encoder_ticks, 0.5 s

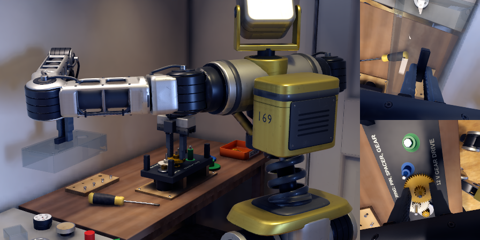R joints 84 10 -95 90 -96 84 -35, 413 24 101, 0 0 -100, -90 -43 0, 33. L joints 84 70 -75 101 -90 100 -29, 424 367 204, 0 0 -100, 87 50 0, 13. Torso joints 379. Base. Camera -969 861 600, 83 -51 -24, -52 -85 0
3005,2163,970,3070,957,3008,1649,33,3006,2844,1193,3196,1023,3181,1713,13,379,0,0,2048

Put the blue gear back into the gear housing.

3023,2171,985,3080,974,3025,1648,34,3007,2844,1193,3197,1023,3182,1714,0,379,0,0,2048
